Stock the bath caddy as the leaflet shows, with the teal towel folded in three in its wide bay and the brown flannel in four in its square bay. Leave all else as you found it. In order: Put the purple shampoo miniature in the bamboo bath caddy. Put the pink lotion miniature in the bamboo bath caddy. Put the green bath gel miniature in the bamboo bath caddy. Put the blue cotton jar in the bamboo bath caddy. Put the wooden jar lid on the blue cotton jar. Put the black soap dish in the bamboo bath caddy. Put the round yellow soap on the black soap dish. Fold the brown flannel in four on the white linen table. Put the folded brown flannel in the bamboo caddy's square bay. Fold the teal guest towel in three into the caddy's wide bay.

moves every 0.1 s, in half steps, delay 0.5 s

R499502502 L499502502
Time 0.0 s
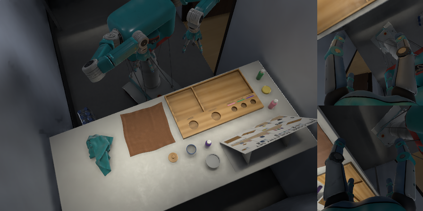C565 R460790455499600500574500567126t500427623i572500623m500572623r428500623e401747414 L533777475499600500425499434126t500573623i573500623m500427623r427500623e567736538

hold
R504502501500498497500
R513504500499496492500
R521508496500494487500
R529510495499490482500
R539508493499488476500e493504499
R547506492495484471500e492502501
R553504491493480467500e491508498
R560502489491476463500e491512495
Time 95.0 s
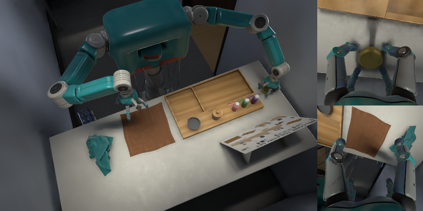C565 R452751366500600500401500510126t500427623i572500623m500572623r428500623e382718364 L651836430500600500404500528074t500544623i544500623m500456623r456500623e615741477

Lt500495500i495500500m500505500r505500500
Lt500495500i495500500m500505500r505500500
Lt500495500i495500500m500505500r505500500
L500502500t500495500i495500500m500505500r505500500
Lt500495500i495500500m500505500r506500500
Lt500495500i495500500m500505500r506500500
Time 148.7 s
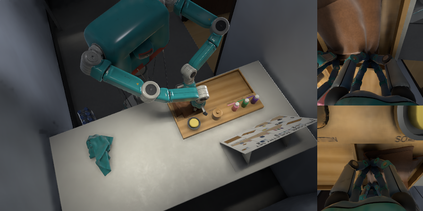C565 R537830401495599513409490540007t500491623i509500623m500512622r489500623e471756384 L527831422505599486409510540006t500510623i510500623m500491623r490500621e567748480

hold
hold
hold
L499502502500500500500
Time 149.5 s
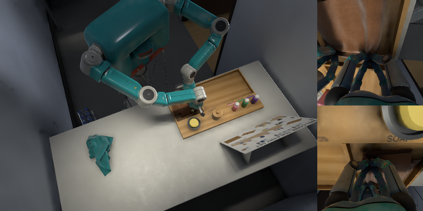C565 R534831401495599514409490540007t500491623i509500623m500512622r489500623e468757379 L527831422505599486409510540006t500510623i510500623m500491623r490500621e567749479

Rt500513492i481500487m500484490r519500488 Lt500487492i481500487m500520487r515500491
Rt500500497i496500495m500497497r505500496 Lt500500497i496500495m500504495r502500498
Rt500488500i511500500m500510501r490500500 Lt500512499i510500499m500489499r489500501
Rt500485500i515500500m500513501r487500500 Lt500514500i514500500m500485500r486500502
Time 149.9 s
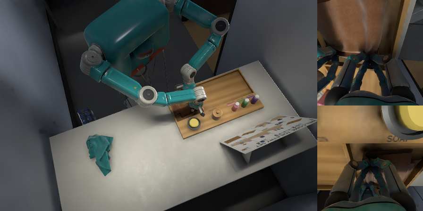C565 R534831400495599514409490540007t500491623i509500623m500512622r489500623e468757379 L526831422505599486409510540006t500510623i510500623m500491623r490500621e567749479

Rt500486501i516500501m500513502r486500501 Lt500514501i515500501m500484501r486500502
Rt500494500i509500501m500507501r492500501 Lt500510501i509500501m500491501r492500501
Ri503500501r497500501 Li503500501r498500501
Lt500504500
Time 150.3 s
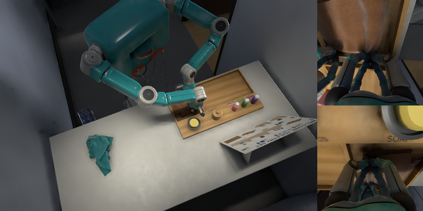C565 R534831400495599514409490540010t500489622i511500622m500513621r488500622e468757379 L526831422505599486409510540009t500512623i512500622m500490622r488500621e567749479

Ri499500500r501500500 Lt500495499i494500498m500507498r507500498
Lt500488496i485500494m500516494r516500493
R499502502 Lt500482493i478500489m500523489r522500488
Lt500487495i484500492m500516492r516500492
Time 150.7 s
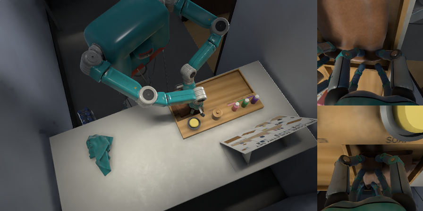C565 R534831400495599513409490540036t500475623i525500623m500525623r474500623e468757379 L526831422505599486409510540039t500527623i526500623m500475623r475500623e567749480

Lt500497500i496500500m500503500r503500500
Lt500501502i501500502m500500502r499500502
R499494502t500497501i503500500m500503501r497500500 L499494502i502500502m500499502r498500502
R500478503 L500480503t500505502i507500503m500494503r493500503
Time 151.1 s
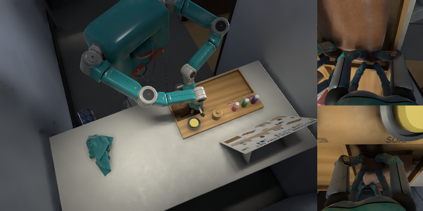C565 R534831400495599513409490540036t500475623i525500623m500525623r475500623e468757379 L526831422505599486409510540015t500517619i513500618m500488618r488500618e567749480

R500458500t500498500m500503500 L503460502t500510503i513500504m500486504r486500504
R495436496 L505438504t500512503i515500504m500484504r485500504
R484426488 L508426506
R468430472 L511430509m500494501r494500501
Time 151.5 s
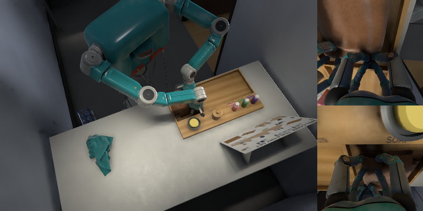C565 R534831400495599513409490540036t500475623i525500623m500525623r475500623e468757379 L527831422505599486409510540012t500515620i511500618m500489619r490500618e567749480

R452440457 L514440511
R441446448 L517446514
R437450447 L518450512502498501500
R436454452498498499500 L520454511503492502500
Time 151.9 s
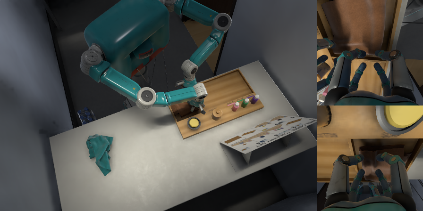C565 R533818399495599513409490540042t500473623i528500623m500528623r472500623e467751372 L528818423505599486409510540038t500526623i525500623m500475623r475500623e570740482

R440458460497492498500 L522456505504486501500
R442460467494488498500 L521458499506478502500
R443462472491486498500 L521460493508472506500
R445462476490486497500 L521462493509468505500
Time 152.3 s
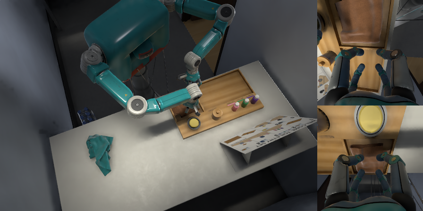C565 R523806389495599513409490540042t500473623i528500623m500528623r472500623e459746359 L532807425505599486409510540042t500528623i527500623m500473623r473500623e572733485

R446462478491484495500 L521464493509468505500
R446464478492484497500 L521466493509470505500
R454470481492486497500 L518468494508474503500
R467478487494490498500 L512478494505480504500
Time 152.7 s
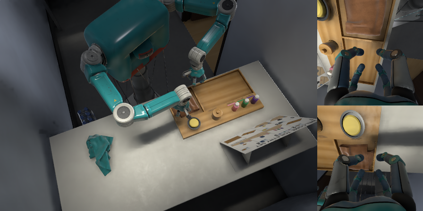C565 R509797380497600509406494534042t500473623i528500623m500528623r472500623e446740347 L537797426504599491404507528042t500528623i527500623m500473623r473500623e574726488

R481488492 L507488498502488501500
R491496498
hold
hold
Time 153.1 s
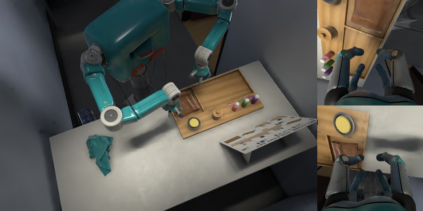C565 R498789375499600502403499523042t500473623i528500623m500528623r472500623e435734340 L542789424501600499400502505042t500528623i527500623m500473623r473500623e574722488

hold
R499502502 B499500495
L499500502 B497500484
B496500470
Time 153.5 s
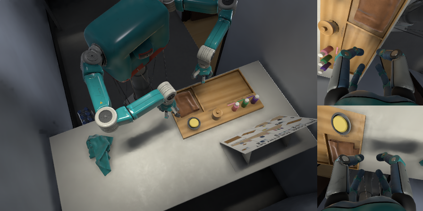C565 R494786373500600500402500520042t500473623i528500623m500528623r472500623e430731338 L543786424501600500400501498042t500528623i527500623m500473623r473500623e573720488

R496500502498500499500 L496500502500500500500 B494499459
R497502500 L498502499 B492498449
R497502500 L498502499 B491496439
B490495431
B489493423
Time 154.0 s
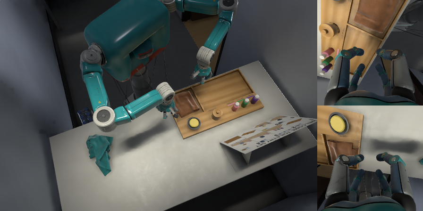C565 R491786373500600500403500523042t500473623i528500623m500528623r472500623e428731339 L542786421500600500400500501042t500528623i527500623m500473623r473500623e573720486

R499502502 B488491417
L498502499 B488488414
B488486413
B489484415
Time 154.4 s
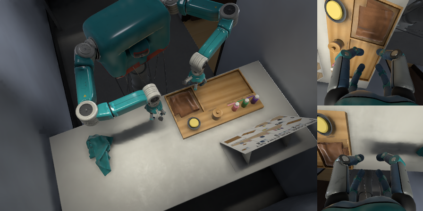C565 R475786370500600500407500537042t500473623i528500623m500528623r472500623e409731346 L532786411500600500401500516042t500528623i527500623m500473623r473500623e573721471

B489481423
B489479431
B491477439
L500502503 B493475446
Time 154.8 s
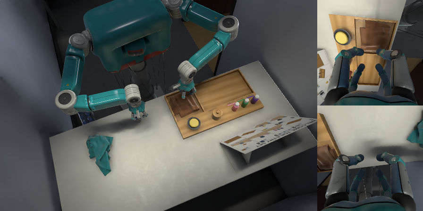C565 R450786371500600500419500558042t500473623i528500623m500528623r472500623e377731365 L515786397500600500408500538042t500528623i527500623m500473623r473500623e568721444

B496473462
L503502502 B498472473
hold
hold
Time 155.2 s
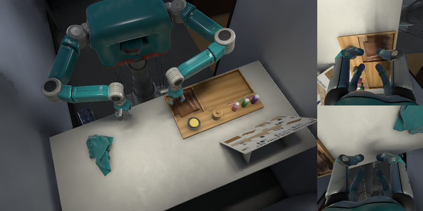C565 R435786375500600500428500569042t500473623i528500623m500528623r472500623e364731377 L503786391501600500414500551042t500528623i527500623m500473623r473500623e564721431

hold
hold
R502500501
hold
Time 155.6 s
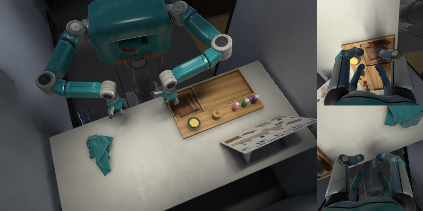C565 R427786377500600500433500575042t500473623i528500623m500528623r472500623e355731387 L496786389501600500418500558042t500528623i527500623m500473623r473500623e559720422

hold
hold
R497504498500494500500t500502500i496500499m500497500r504500499 L503496502499500504500t500499500i499500500m500501500r501500500 B500500500
R491506493500486500500t500505498i491500497m500492497r509500497 L506490505498500509500
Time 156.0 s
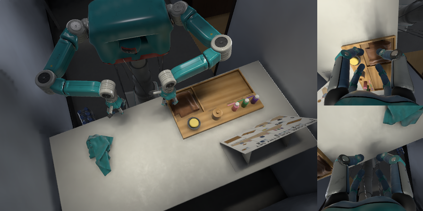C565 R426786378500600500434500575042t500473623i528500623m500528623r472500623e354731389 L495786389500600500419500559042t500528623i527500623m500473623r473500623e559720422

R479508491499476502500t500501500i499500500m500499500r501500500 L506480512497500513500
R487512482500466500500t500499501i502500501 L519476508498498519500
R486516476500462500500r496500501 L525474507498498522500
R479514481499462502500 L520472511497500520500
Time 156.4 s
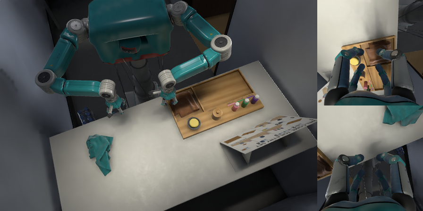C565 R425786378500600500434500575041t500473623i527500623m500528623r473500623e353731391 L495786388499600500420499560042t500528623i527500623m500473623r473500623e559720422

R471512485499464502500 L510470510495500522500
R469514481500464500500i501500500 L511470506495500522500
R473514479500464500500 L514472501497502520500
R475514480500464500500 L515474504498502522500
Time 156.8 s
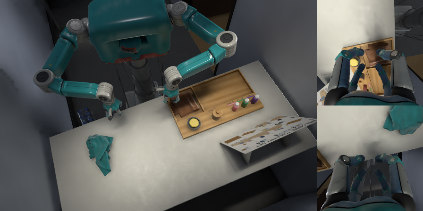C565 R423789374500600500418500557038t500474623i525500623m500526623r475500623e351732390 L499781390487599498419490558040t500527623i527500623m500473623r474500623e567719429

R475514480500462500500 L514474508497500523500
R477514481500462500500 L513478510495500522500
R477514481499462502500 L511482506495500522500
R477514481499462502500 L510486503498500522500
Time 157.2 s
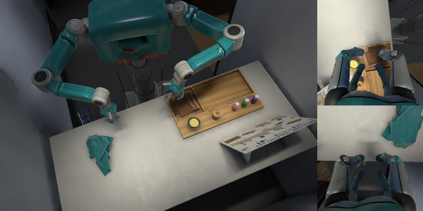C565 R417791370500600500406500535039t500474623i526500623m500526623r474500623e349732391 L501774391473596495421481559040t500527623i527500623m500474623r474500623e574719435

R478514480500464500500 L509488505498500522500
R477514481500464500500 L509486505495500522500
R477512481500462500500 L509486505495500522500
R477512481500462500500 L508488503497500523500
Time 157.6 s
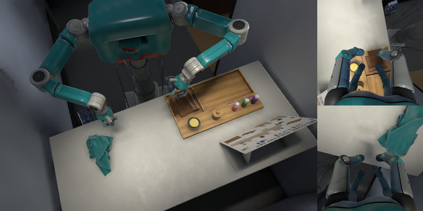C565 R412794365500600500400500507039t500474623i527500623m500526623r474500623e346733392 L504769392458590493426470560040t500527623i527500623m500474623r474500623e580720443

R476514479500462500500 L508488503497500523500
R476514479497462500500 L509488505495500522500
R478514480497462500500 L508490503495498522500
R477514481500464500500 L505492504498500522500
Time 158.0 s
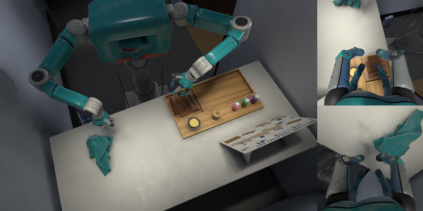C565 R407797360500600500402500479039t500474623i527500623m500526623r474500623e343734393 L506765392443582490432460561040t500527623i527500623m500474623r474500623e584722450

R477514481502464501500 L505494504498500522500
R477514481500462500500 L505498504495500522500
R478514480500462500500 L503498502495500522500
R477512481499462502500 L503498502497500520500e504514514
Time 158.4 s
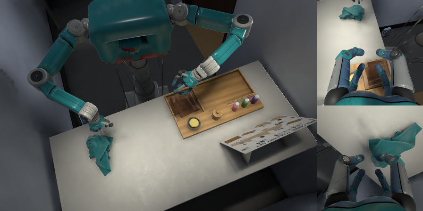C565 R402799355500600500413500451039t500474623i527500623m500526623r474500623e342734394 L508762393430571488439451562040t500527623i527500623m500474623r474500623e587724457

R478512480499462502500 L503498502497500520500
R476514479500462500500 L503498502497500520500
R477514481500464500500 L503498502497500520500
R478512483499466502500 L502498501497500520500
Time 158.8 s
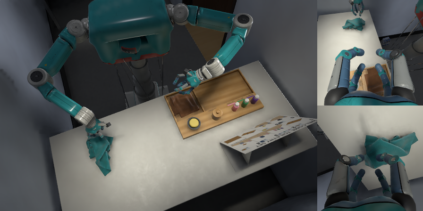C565 R397802351500600500430501429039t500474623i527500623m500526623r474500623e341735395 L509760393420558487448443563040t500527623i527500623m500474623r474500623e589728461

R483510486500472500500 L500500503498500516500
R489508491500482500500 L500500503498500512500
R495504496500492500500
hold
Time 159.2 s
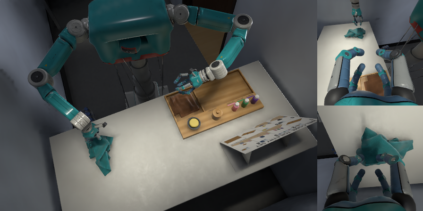C565 R392805345500600500456500410039t500474623i527500623m500526623r474500623e341736395 L509759393411543485459436565040t500527623i527500623m500474623r474500623e590733465

hold
hold
hold
hold
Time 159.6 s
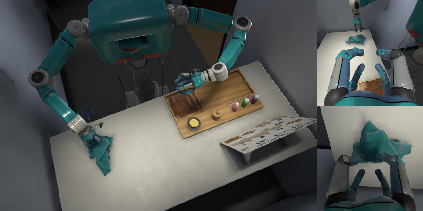C565 R389807343500600501470501405039t500474623i527500623m500526623r474500623e341737395 L509758394407534485465434566040t500527623i527500623m500474623r474500623e590737466

R498500503
hold
hold
hold
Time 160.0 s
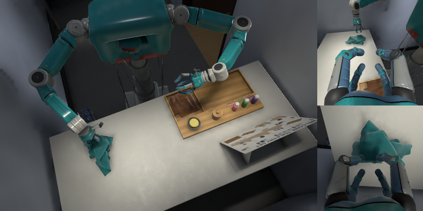C565 R389807343500600501470501405039t500474623i527500623m500526623r474500623e341737395 L509758394407534485464434566040t500527623i527500623m500474623r474500623e590737466

R500518503t500499500i501500500m500501501r499500501
R501536506
R501552506m500501500r499500500
R499558504
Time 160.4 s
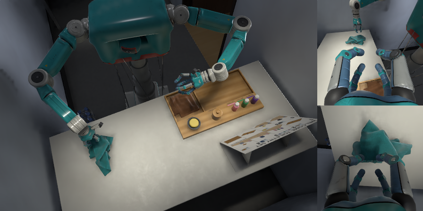C565 R389806343500600501470501405039t500474623i527500623m500526623r474500623e341737395 L509758394407534485464434566040t500527623i527500623m500474623r474500623e590737466

R499552504
R499538502
R500520503
R500506503
